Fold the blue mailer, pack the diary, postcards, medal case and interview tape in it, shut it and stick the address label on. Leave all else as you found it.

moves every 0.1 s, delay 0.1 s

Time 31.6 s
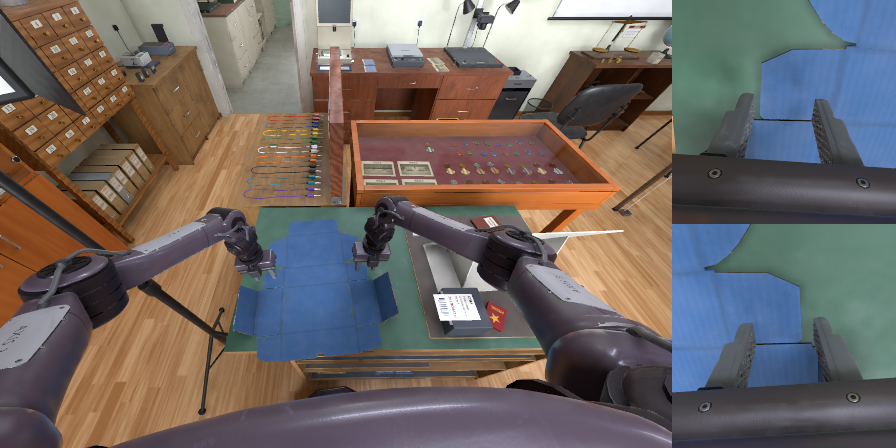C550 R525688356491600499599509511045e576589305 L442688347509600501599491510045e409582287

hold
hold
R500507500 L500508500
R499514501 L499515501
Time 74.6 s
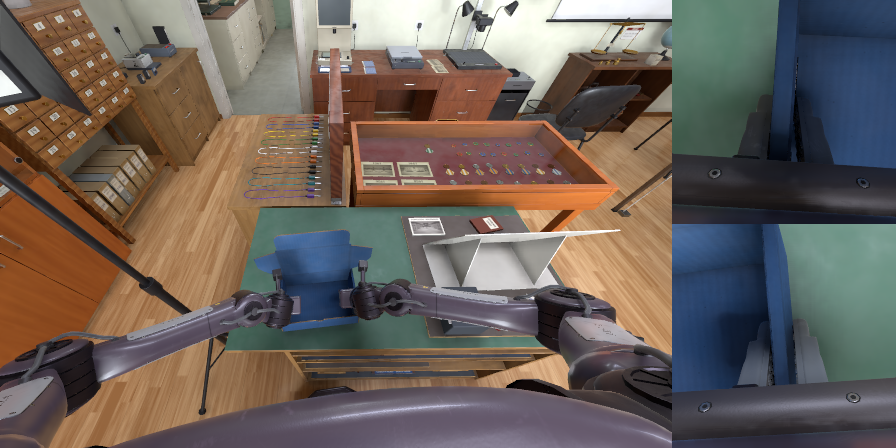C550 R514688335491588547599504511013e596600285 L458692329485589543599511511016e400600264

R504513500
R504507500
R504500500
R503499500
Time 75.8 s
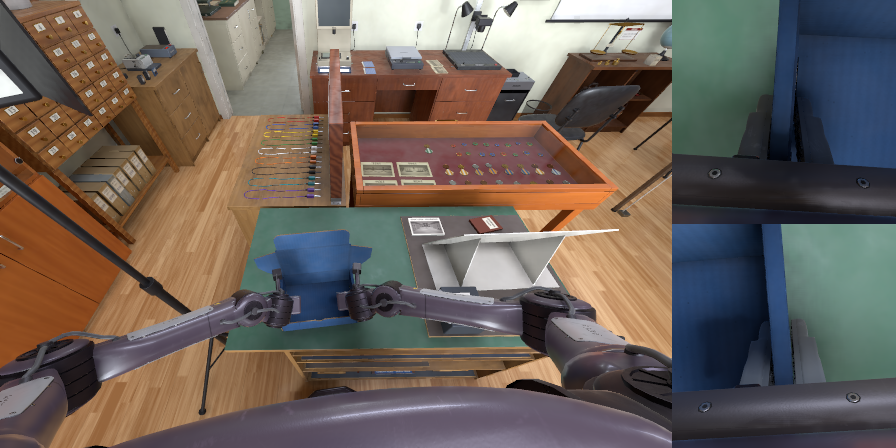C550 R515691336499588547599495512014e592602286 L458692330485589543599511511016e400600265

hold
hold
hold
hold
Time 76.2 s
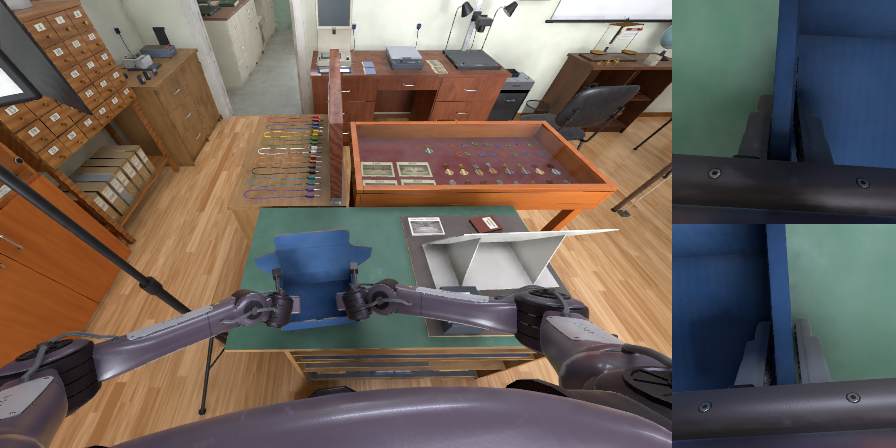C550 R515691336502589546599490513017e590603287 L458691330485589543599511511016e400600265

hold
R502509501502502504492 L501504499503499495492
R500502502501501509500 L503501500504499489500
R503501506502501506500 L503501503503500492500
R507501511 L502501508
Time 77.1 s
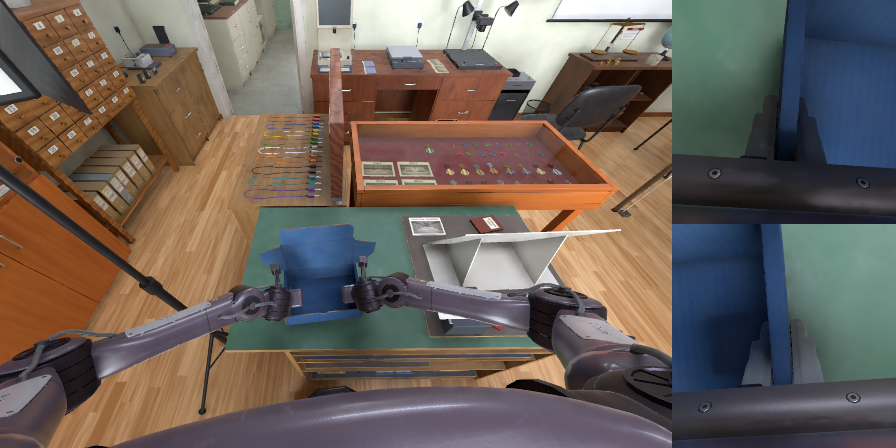C550 R518691341494589545599500512010e594600286 L462691335495589545599500512010e401600265

R510502517 L506502515
R507502510502500500520 L503502508501500500520
R504502505
L499502501
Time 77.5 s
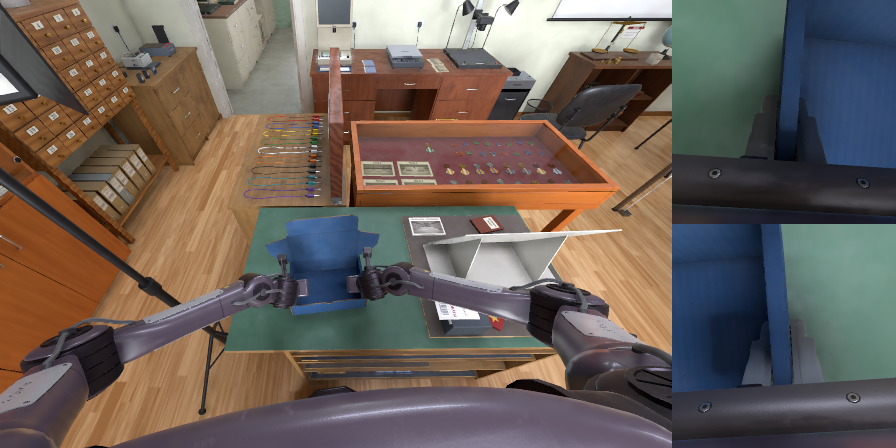C550 R521690347494589546599500513010e594599287 L465691341495589545599500512010e406600268

R503502501501501500500
hold
R502503501
R501500501500500500500 L499500500500500501500
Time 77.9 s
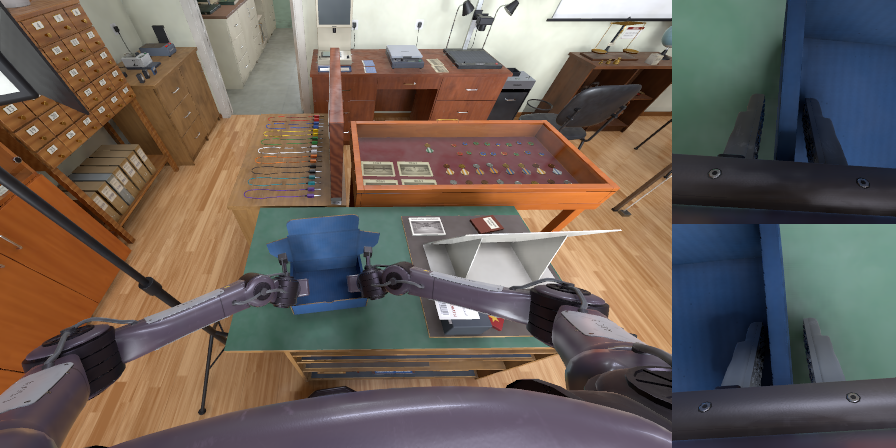C550 R521690347495589546599500512030e594599287 L466691342495589546599499512030e406600269

R501489497497500500500e501497502 L500489496497500500500
R500473492494500500500e503496501 L502473491493500499500
R499457488492500500500e502498500 L503457488491500499500
R500449485490500500500e497500503 L501450485491501500500
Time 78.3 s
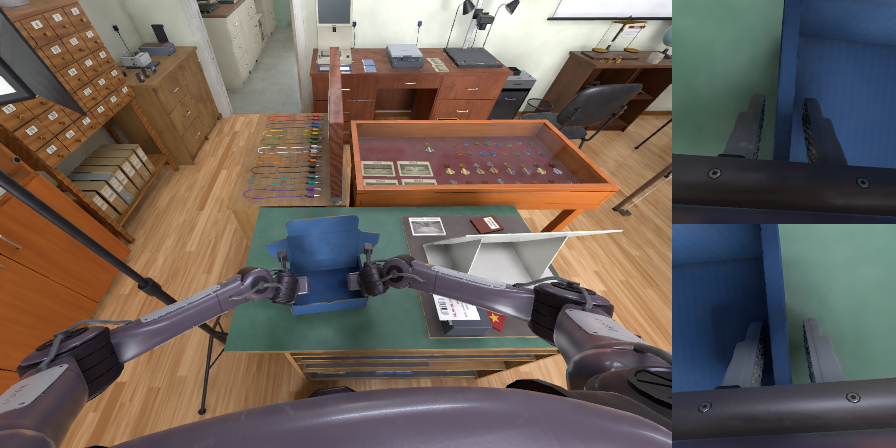C550 R521683344495592540599500512030e596598286 L466683338496592539599499512030e405601266

R510452486494499501500 L495458487495512500500
R522460489501496504500 L489473491500527499500
R535464489503495505500 L485482493503536498500
R545463487503494506540 L486484492504538498500
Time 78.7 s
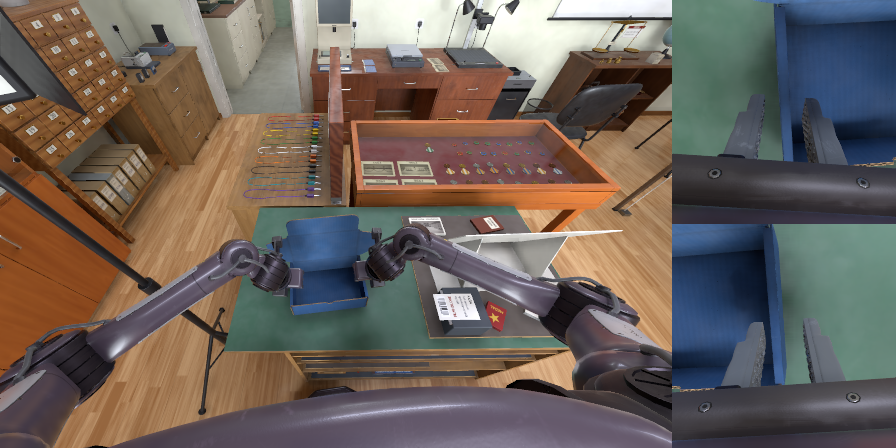C550 R526665340492593535599503515030e602594284 L465668334504594534600499492030e400598264

R551466486502494506540 L487484493504538498500
R554469487502495505540 L488484493504538498500
R556472487501495504540 L487485493504538498500
R556474487500495503540 L487485493505538498500
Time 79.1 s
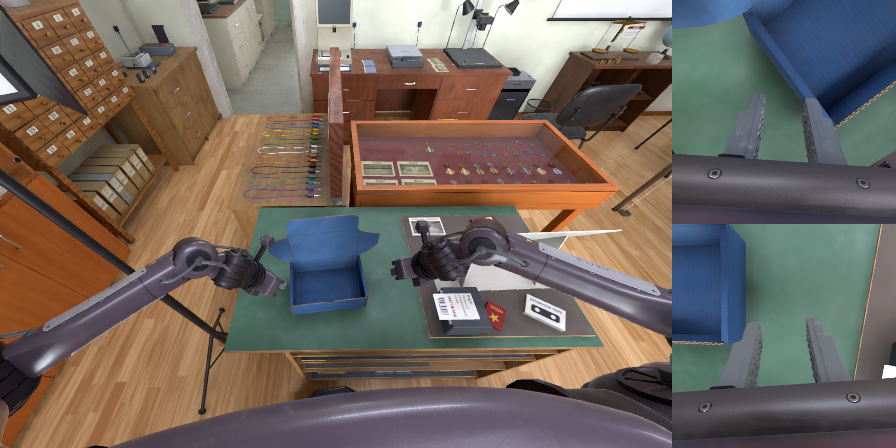C550 R548650335481591538597510523042e624571269 L459661332527591531578498437030e387588258

R557475487500496502540 L487485495507537501500
R557476487500496501527 L488484498512534504500
R558476486501496500500e493438470 L489484499515533505500
R558475485501496500500 L489484499515533506500
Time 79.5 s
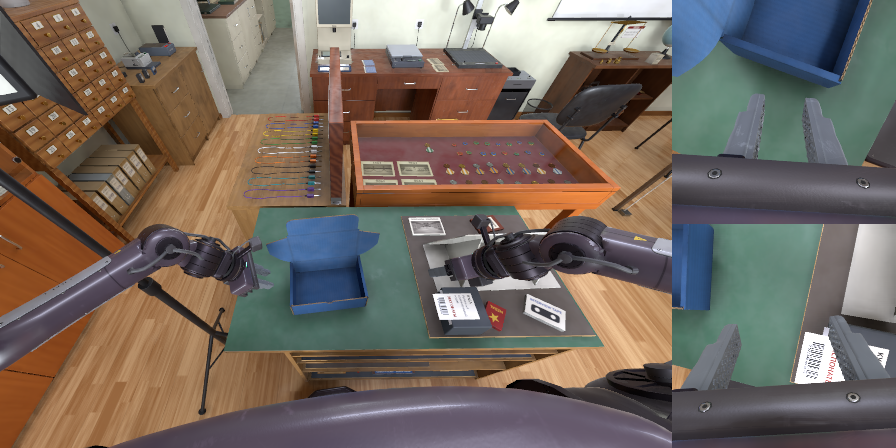C550 R573639330476590536594513530074e630537254 L453654330540589522533509406030e381580256

R558475485501496499500 L489484499515533506500
R557476484500496499500 L489485499515533506500
R556476484500496498500 L489485500516532506500
R556477484501496497500 L489484500516532506500
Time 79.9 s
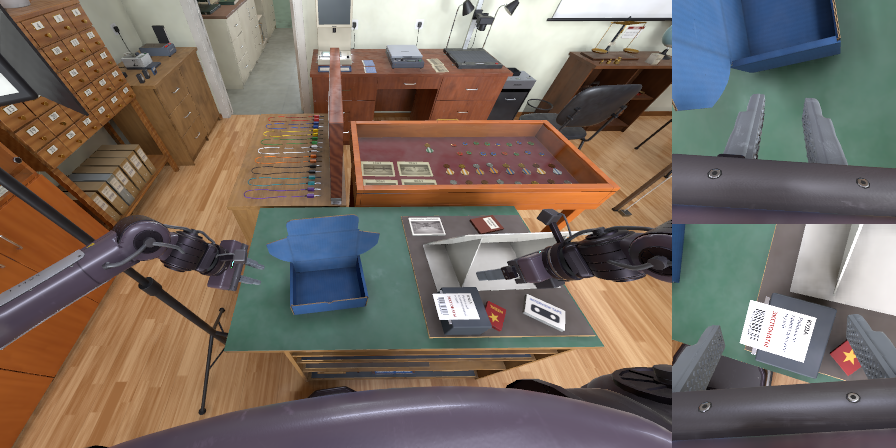C550 R599628324474590536592512536097e624516241 L448647330543588521481532407030e378574254

R556477483501497497500 L489484500515533506500
R556477482501497497500 L489484500515533506500
R547481484 L489484500516533506500e496487500
R533487488500499498500 L489485499516533506500
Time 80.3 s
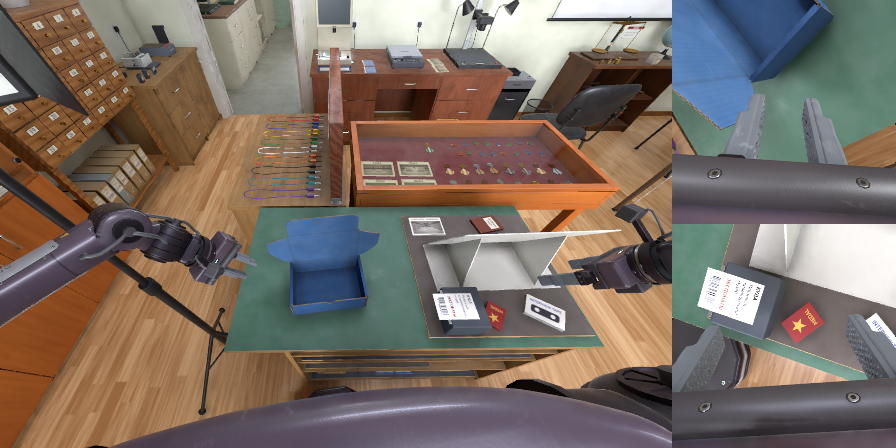C550 R625618317476590536591508541097e618507234 L444640331546587520437547438030e376570253

R518493493 L491487499512527505500
L494491500508518504500
R500499499 L496496500505510502500
L498499499
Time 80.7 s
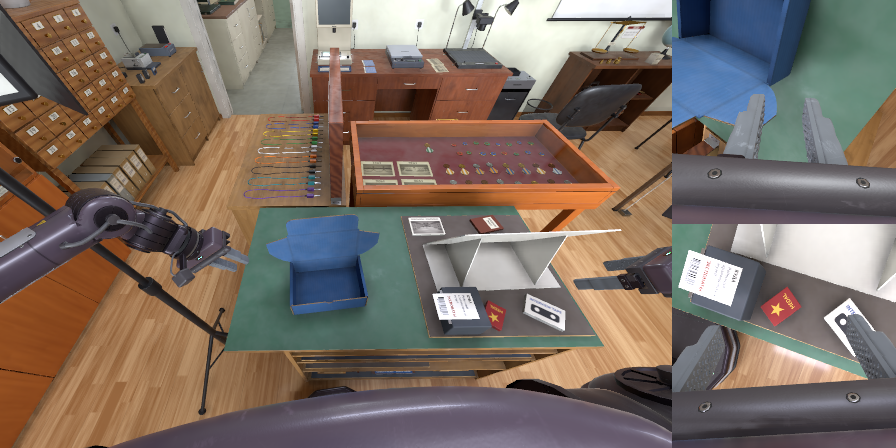C550 R635614314477591535590506542097e617506233 L440634331546587517416549478030e375565253

hold
hold
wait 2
L499499499
L498499498
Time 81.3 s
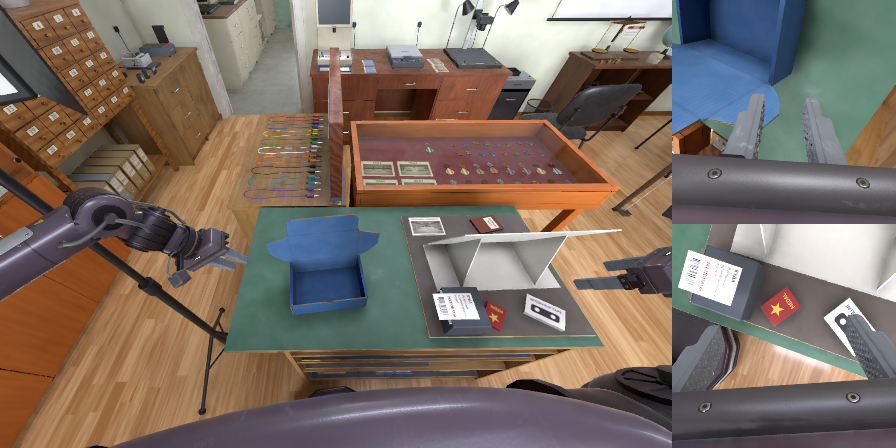C550 R635614314477591535590506542097e617506233 L440634331546587517415549481030e375565253

hold
hold
hold
R500499498 B499497505
B497489517
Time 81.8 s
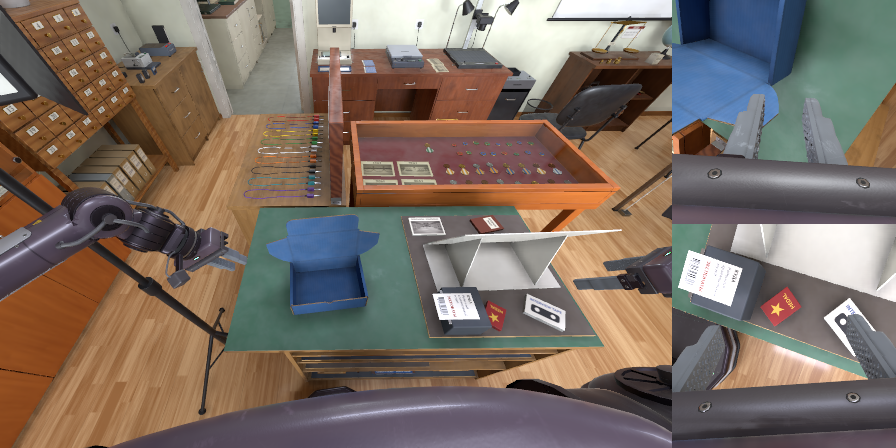C550 R635614314477591535590506542097e617506233 L439634331546587517415549481030e375565252

B495478532
B493468546
B491461557
R504502499 B490456564
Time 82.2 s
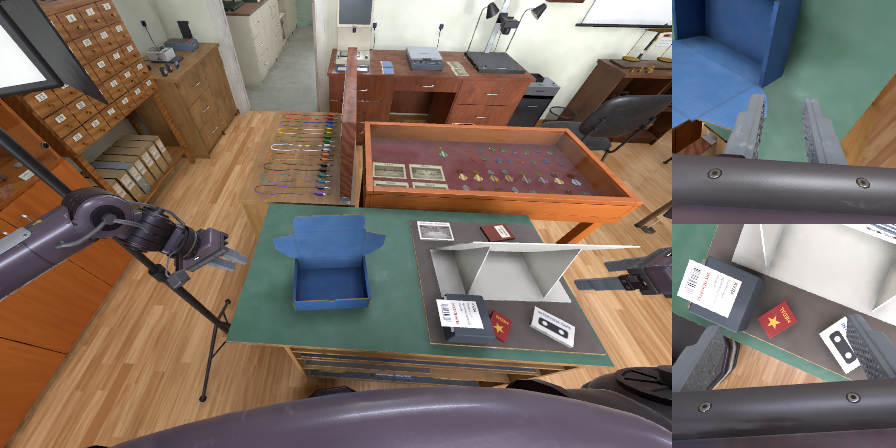C550 R635613314478591535590506542097e618506232 L440634331547587517415550481030e376565252

B490453568
B490453569
B490455566
B491460560
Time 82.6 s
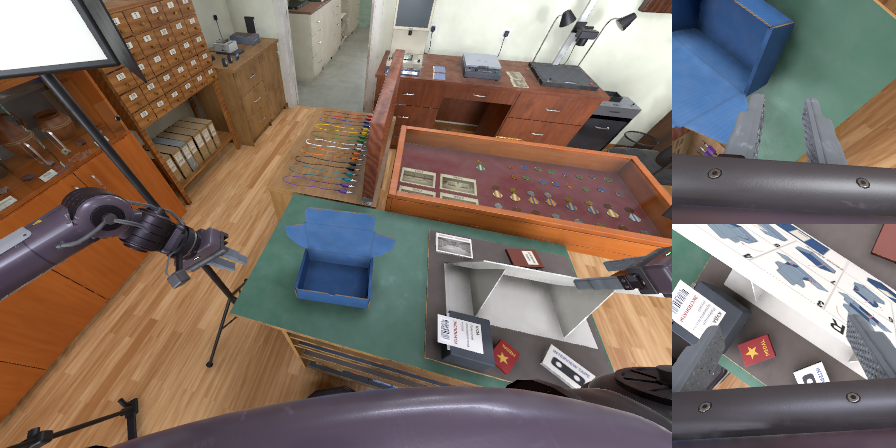C550 R634614314477591535590506542097e616506233 L439634331546587518415549481030e374565253

B493467550
B495475538
B496484524
B498493511
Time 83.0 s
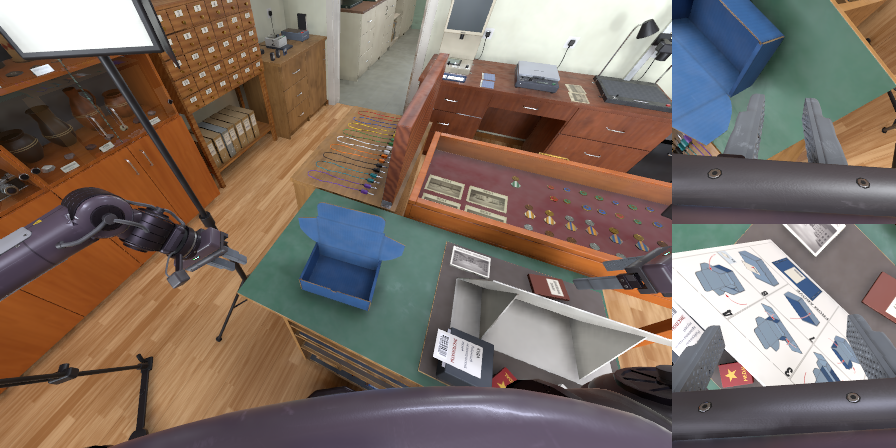C550 R634614314477591535590506542097e615506233 L439634331546587517415549481030e373565253

B496496509
B491490520
B484482536
B478474550
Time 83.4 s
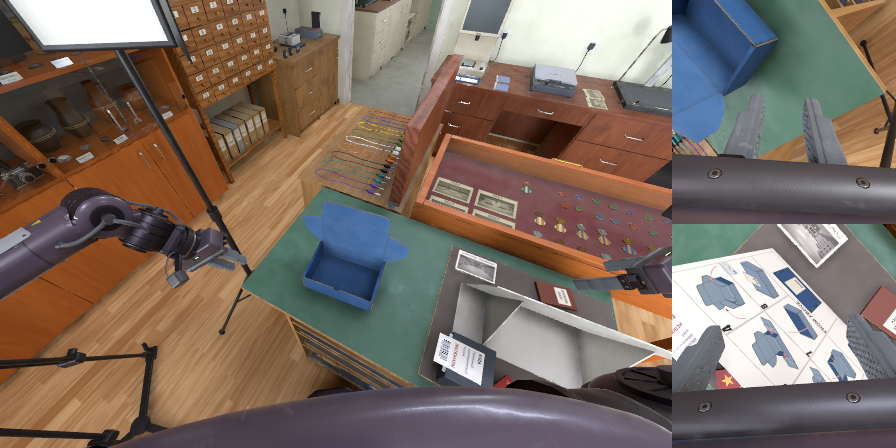C550 R635613313478591535590506542097e618505232 L440634330547587517415550481030e376565251

B473469559
B471465566
B470464569
B471464569
